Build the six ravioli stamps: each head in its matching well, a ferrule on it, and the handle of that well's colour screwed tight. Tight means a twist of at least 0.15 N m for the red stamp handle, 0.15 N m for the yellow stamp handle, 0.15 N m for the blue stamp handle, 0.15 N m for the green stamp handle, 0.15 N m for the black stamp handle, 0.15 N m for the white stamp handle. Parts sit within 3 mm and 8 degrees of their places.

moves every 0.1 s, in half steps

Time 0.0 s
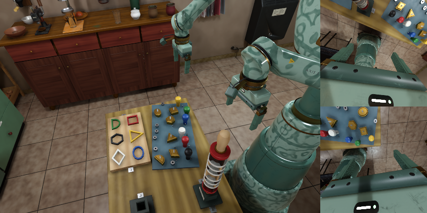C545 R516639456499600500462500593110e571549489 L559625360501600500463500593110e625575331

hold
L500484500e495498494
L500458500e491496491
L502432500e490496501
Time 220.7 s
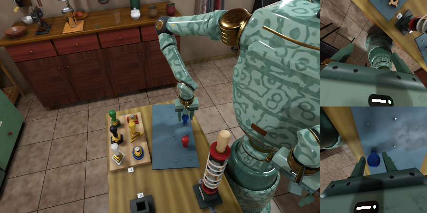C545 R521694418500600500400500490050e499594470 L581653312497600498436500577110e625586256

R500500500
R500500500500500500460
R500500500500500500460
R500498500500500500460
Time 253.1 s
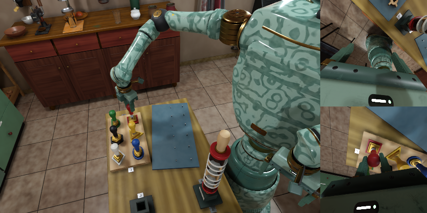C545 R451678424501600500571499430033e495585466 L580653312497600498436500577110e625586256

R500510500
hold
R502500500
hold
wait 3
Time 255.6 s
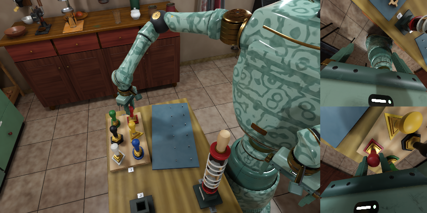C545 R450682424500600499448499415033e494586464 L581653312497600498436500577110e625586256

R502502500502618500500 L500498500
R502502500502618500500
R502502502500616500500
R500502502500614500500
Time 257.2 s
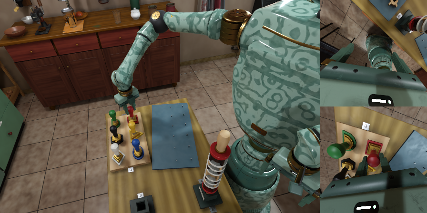C545 R450682424500600500574500567033e494585464 L581653312497600498436500577110e625586256

R500500500500608502500
R500500500500566500500
R500500500500522500500
hold
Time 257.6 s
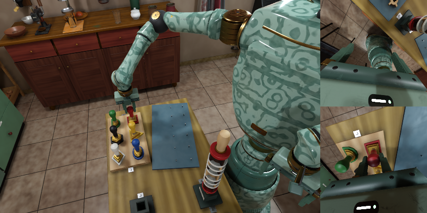C545 R450682424500600500598500522033e494585463 L581653312497600498436500577110e625586256

hold
R500500500500500500513
hold
hold
hold
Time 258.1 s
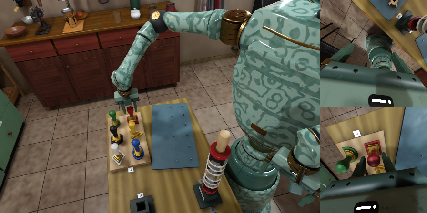C545 R450682424500600500598500522046e494585463 L581653312497600498436500577110e625586256

R502500500500492500500
R502500500500450500500
R500498502498406500500
R500498502498388500500
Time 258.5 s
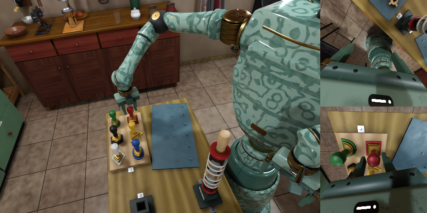C545 R450682424500600500583500556046e494586464 L581653312497600498436500577110e625586256

R500498502500384500500
R502500500500384500500
R502500500500384498500
R500498502500384500500
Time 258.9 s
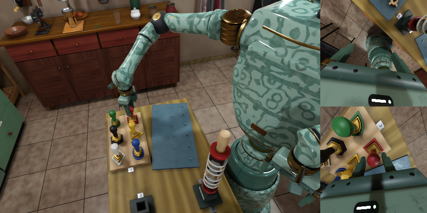C545 R451682424500600500520500598046e495587465 L581653312497600498436500577110e625586256

R500498502500384500500e500496500
R500498500500384500500
R500498500500382500500
R500500502500384500500
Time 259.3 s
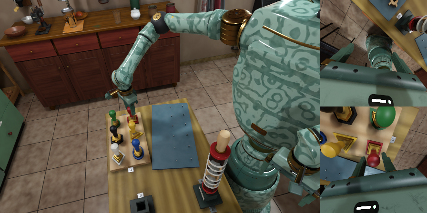C545 R451682424500600500428500570046e495587465 L581653312497600498436500577110e625586256

R500500500500384500500
R500500500500382500500
R502498500500382500500
R502498502500384500500e498498498
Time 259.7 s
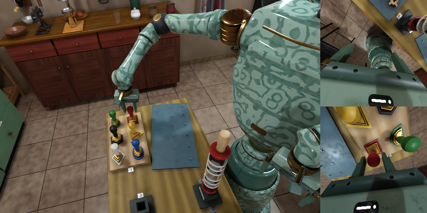C545 R450682424500600500401500488046e496589466 L581653312497600498436500577110e625586256

R500500502500384500500
R500500500500382500500
R500500500500382500500
R500498500500384500500
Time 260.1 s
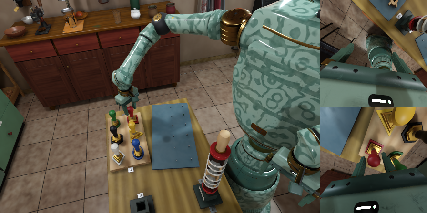C545 R450682424500600500447500415046e496589466 L581653312497600498436500577110e625586256

R500498502500384500500
R502500500500382498500
R500500500500392500460e498498498
R500500500500434500460
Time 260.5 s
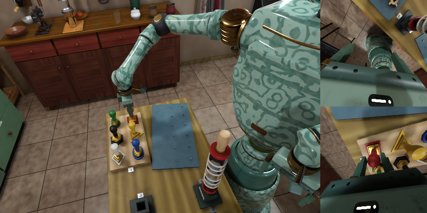C545 R451682424500600500530500405034e496589466 L581653312497600498436500577110e625586256

R500498500500476500467
hold
R502498500500510500500
R502498500500552500500
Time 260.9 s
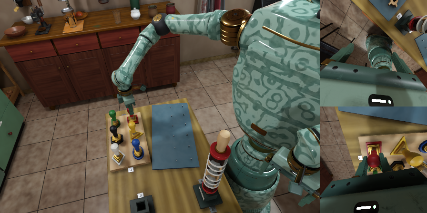C545 R451682424500600500538500407033e495589466 L581653312497600498436500577110e625586256

R500498500500594500500
R500498500500612502500
R500500500500616502500
R500500500500616502500
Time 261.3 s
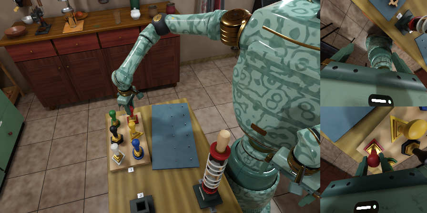C545 R450682424500600500460500408033e496589466 L581653312497600498436500577110e625586256

R500500500500616500500e498494496
R500500502500618500500
R500500502500618500500
R502500502502616502500
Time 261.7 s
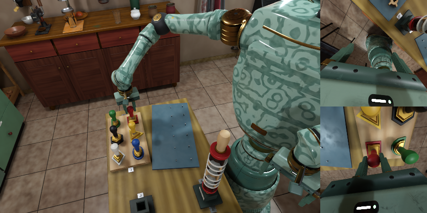C545 R450682424500600500407500463033e495588465 L581653312497600498436500577110e625586256

R502500500502616502500
R500500500500616500500e495494494
R500500502500618500500
R500500502500618500500
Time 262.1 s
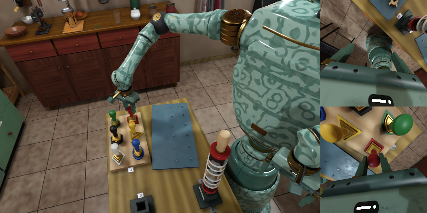C545 R451682424500600500412500548033e495588465 L581653312497600498436500577110e625586256

R500500502500616502500
R500500502500616502500
R500500502502618500500
R500500502502618500500e493492491
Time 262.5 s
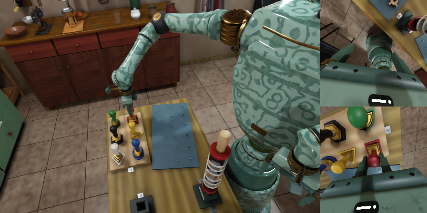C545 R451682424500600499483501599033e495588465 L581653312497600498436500577110e625586256

R500500502502618502500
R500500502502616502500
R500500502502616500500
R500500502500618500500
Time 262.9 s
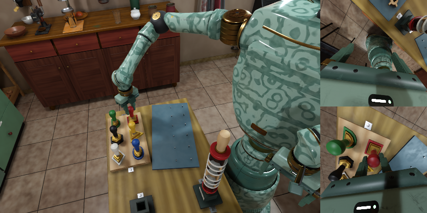C545 R450682424500600500574500567033e494586464 L581653312497600498436500577110e625586256

R502500502500608500500
R502500500502568500500
hold
hold
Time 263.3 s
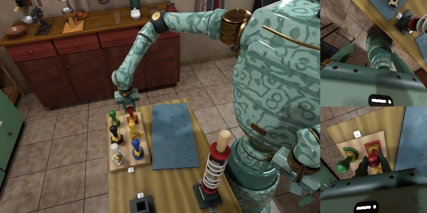C545 R450682424499600500598501521033e494586464 L581653312497600498436500577110e625586256

R502500500500500498500
hold
hold
R502500500500500500513
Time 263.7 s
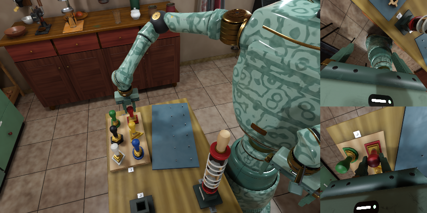C545 R450682424500600500598500521033e494586464 L581653312497600498436500577110e625586256

hold
hold
hold
R500498500500492498500
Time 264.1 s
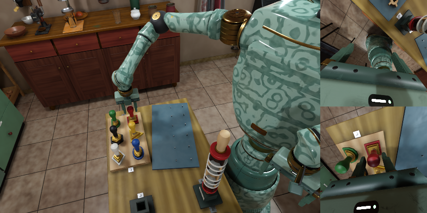C545 R450683424500600500598500522046e494586464 L581653312497600498436500577110e625586256

R500498500500450498500
R502498500500406500500e498498498
R502500502500386500500
R500498500498384500500
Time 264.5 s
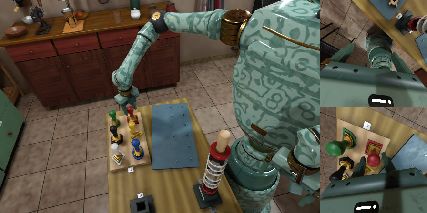C545 R451682424500600500569500572046e494586464 L581653312497600498436500577110e625586256

R500498502500384498500
R500498500500382500500
R500500500500382500500
R500500500500384500500e500500500
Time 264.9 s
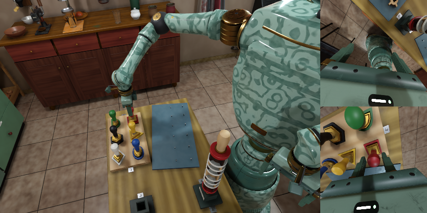C545 R450682424500600500477500597046e495587465 L581653312497600498436500577110e625586256

R500498500500382498500
R502498500500382498500
R502500502500384500500
R500498500500384500500
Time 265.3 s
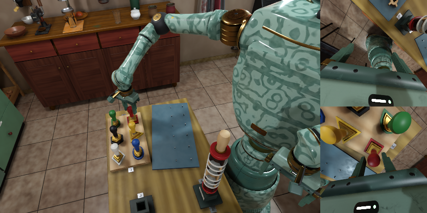C545 R451682424500600500409500542046e495588465 L581653312497600498436500577110e625586256

R500498500500382500500e500500500
R500500500500384500500
R500500500500384500500
R502500502500384498500
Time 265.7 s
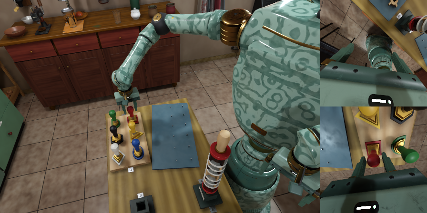C545 R450682424500600500410500456046e495589466 L581653312497600498436500577110e625586256

R502498502500384498500
R500498500498382500500e498498498
R500500500498382500500
R500500500500384500500
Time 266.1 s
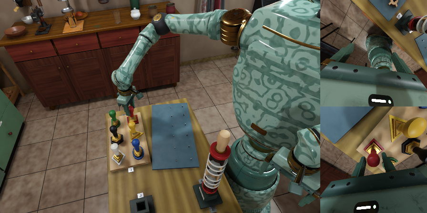C545 R451682424500600500478500402046e495589466 L581653312497600498436500577110e625586256

R502500500500384500500
R500498500500390500460
R500498502500432500460
R500498500500478500465
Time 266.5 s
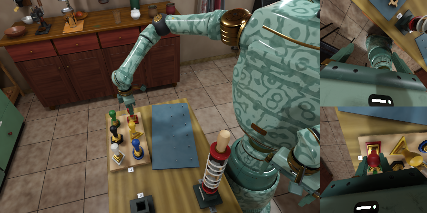C545 R450682424500600500540500409033e496590466 L581653312497600498436500577110e625586256

R500500502500498500500
R500500502500508500500
R500500500500550500500
R500500500500594500500
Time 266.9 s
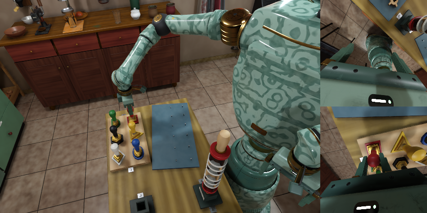C545 R450682424500600500525500403033e496590466 L581653312497600498436500577110e625586256

R500500500500614500500e498492498
R500500500502616502500
R500500500502616500500
R502500502502618500500
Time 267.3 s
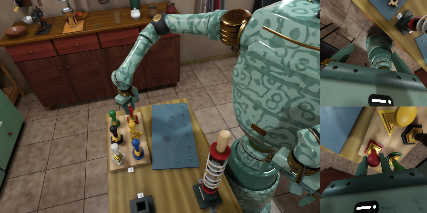C545 R450682424500600500433500426033e495589466 L581653312497600498436500577110e625586256

R502500502500618500500
R502500502500616500500
R502500502502616500500e493494491
R502502502502618500500
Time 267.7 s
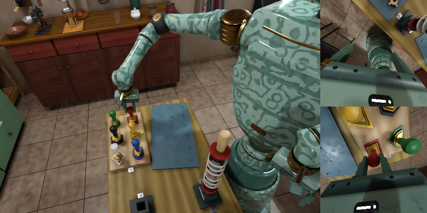C545 R450682424499600500400499505033e495588466 L581653312497600498436500577110e625586256

R502502502500618500500
R500502502500616500500
R500502502500616498500
R500502502500618500500
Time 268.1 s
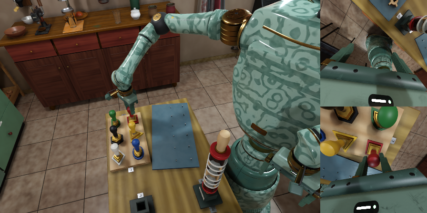C545 R450682424500600500442500581033e495588465 L581653312497600498436500577110e625586256

R502502500500616500500e495494494
R502500502500616500500
R502500500502618500500
R500500500502618500500
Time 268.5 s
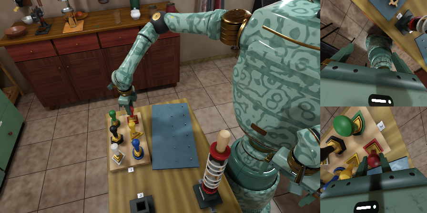C545 R450682424500600500527500596033e495587465 L581653312497600498436500577110e625586256

R500500502502618500500
R502500502500618502500
R502500502500616502500e498492498
R500500500502608500500
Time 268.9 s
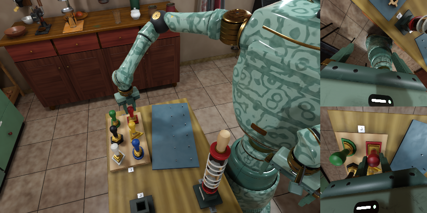C545 R450683424500600500592501540033e494586465 L581653312497600498436500577110e625586256

R500500500502566498500
R502500500500524500500
hold
hold
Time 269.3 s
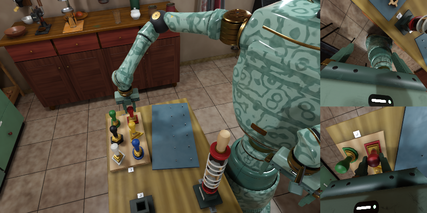C545 R450683424500600500598500521033e494586464 L581653312497600498436500577110e625586256

R500500500500500498513
hold
hold
hold
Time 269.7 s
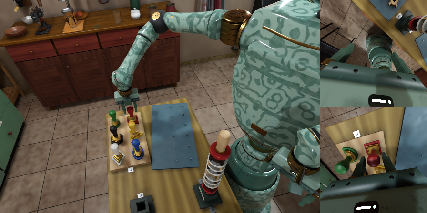C545 R450683424500600500598500521046e494586464 L581653312497600498436500577110e625586256

R500500500500490502500
R500498500500450500500
R502498500500406500500
R502498502500388500500
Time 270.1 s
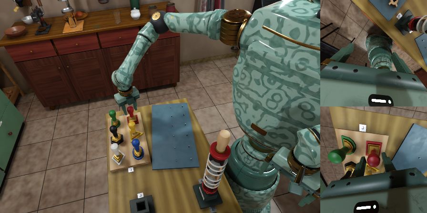C545 R451683424500600500577500564046e494586464 L581653312497600498436500577110e625586256

R500500502500384500500
R500500500500384498500e500500498
R500498500500382498500
R500498500500384500500
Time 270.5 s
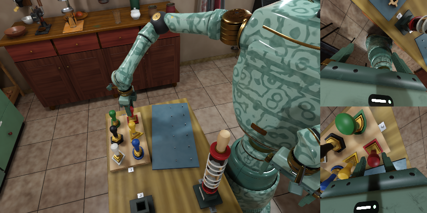C545 R450682424500600500510500600046e495587465 L581653312497600498436500577110e625586256

R502500500500382500500
R502498500500382500500
R500498500500384500500e498498498
R500498500500384498500
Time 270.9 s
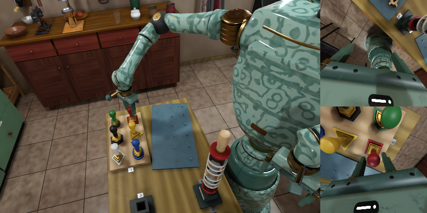C545 R450682424500600500421500561046e495587465 L581653312497600498436500577110e625586256

R500498500500382498500
R500500502500384500500
R500500502500384500500
R502500500500384500500
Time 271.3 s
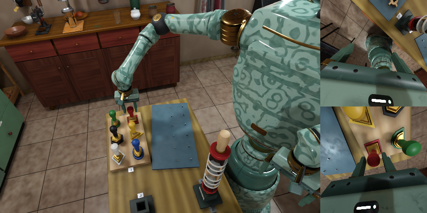C545 R450682424500600500403500476046e495588465 L581653312497600498436500577110e625586256

R502500500500384500500
R500498500500384498500e502498502
R500498502500384498500
R500500500498382500500
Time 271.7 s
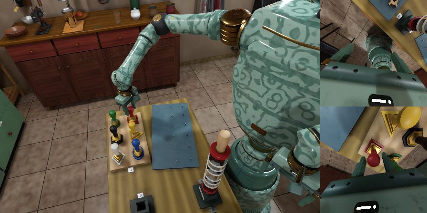C545 R451682424500600500457501410046e495589466 L581653312497600498436500577110e625586256

R500500500498384500500
R500498500500384500500e500498500
R500498500500390500460
R500500500500432500460
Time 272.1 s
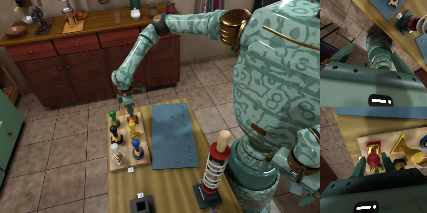C545 R450682424500600500537500407034e496589466 L581653312497600498436500577110e625586256

R502500502500478500460
R500500502500498500490
R500500500500508500490
R500500500500550500490
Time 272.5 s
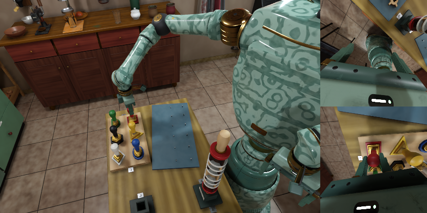C545 R450682424500600500534500406033e496589466 L581653312497600498436500577110e625586256

R500500500500594500500
R500500500500614500500
R500500500502618500500e498494496
R500500500502616502500
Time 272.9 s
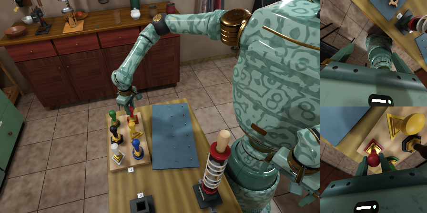C545 R450682424500600500461500408033e495589466 L581653312497600498436500577110e625586256

R502500502502616502500
R502502502500616500500
R502502502500618500500
R502502502500618500500e495494494
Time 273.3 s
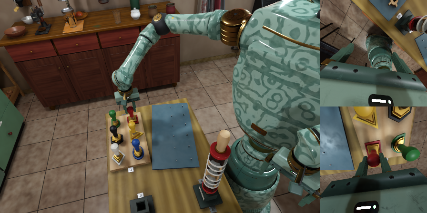C545 R450682424499600500401499483033e495589466 L581653312497600498436500577110e625586256

R502502502500618500500
R500502502500618498500
R500502502500618498500
R502502502502616500500
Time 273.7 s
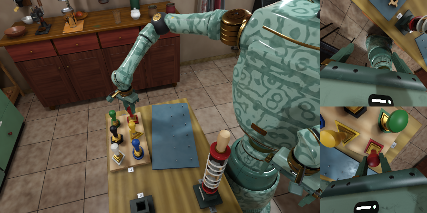C545 R450683424500600500426500567033e495588465 L581653312497600498436500577110e625586256

R502502500502616500500
R502502502500616500500e495494494
R500502502500616502500
R500502502502616500500
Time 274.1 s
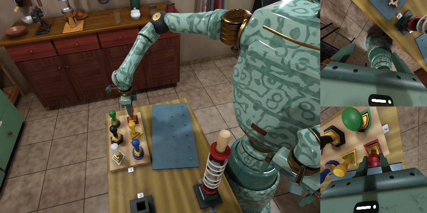C545 R450683424500600500494500600033e495587465 L581653312497600498436500577110e625586256

R502502502502618500500
R502502502502616500500
R502502502502616500500
R502502502502618500500e495490492
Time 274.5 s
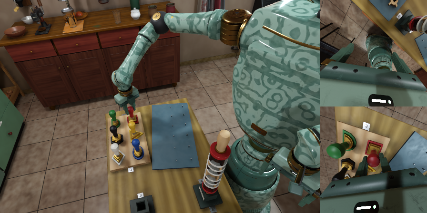C545 R450683424500600500580500560033e494587464 L581653312497600498436500577110e625586256

R502502502500612500500
R502500502500572500490
R502500502500528500490
R502500502500508500490
